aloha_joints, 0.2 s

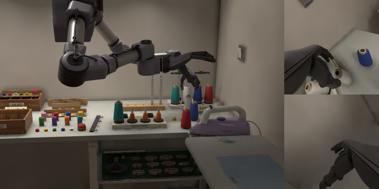R joints -15 57 134 154 44 -111, 506 -353 419, 80 -19 -57, 58 4 81, 96, tips 15 -12 123, 26 105 124, 5 106 125, -16 106 122, -40 102 103. L joints 31 15 61 24 -56 -18, 636 395 162, 0 0 -100, -99 12 0, 68, tips 15 -5 124, 24 -88 125, 5 -88 125, -11 -40 66, -27 -38 59. Torso joints 714. Base. Camera 126 -1703 704, 10 96 -26, 99 -10 1
[0.533, 0.268, 1.060, 0.415, -0.983, -0.308, 0.70, 0.015, -0.005, 0.124, 0.024, -0.088, 0.125, 0.005, -0.088, 0.125, -0.011, -0.040, 0.066, -0.027, -0.038, 0.059, -0.259, 0.995, 2.341, 2.680, 0.770, -1.942, 1.00, 0.015, -0.012, 0.123, 0.026, 0.105, 0.124, 0.005, 0.106, 0.125, -0.016, 0.106, 0.122, -0.040, 0.102, 0.103, 0.714, 0.000, 0.000, 0.000]

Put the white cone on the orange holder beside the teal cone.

[0.536, 0.252, 1.009, 0.338, -0.921, -0.204, 0.71, 0.015, -0.006, 0.124, 0.024, -0.088, 0.125, 0.005, -0.088, 0.125, -0.012, -0.040, 0.066, -0.027, -0.038, 0.060, -0.259, 0.995, 2.341, 2.680, 0.770, -1.943, 1.00, 0.015, -0.012, 0.123, 0.026, 0.105, 0.124, 0.005, 0.106, 0.125, -0.016, 0.106, 0.122, -0.040, 0.102, 0.103, 0.714, 0.000, 0.000, 0.000]
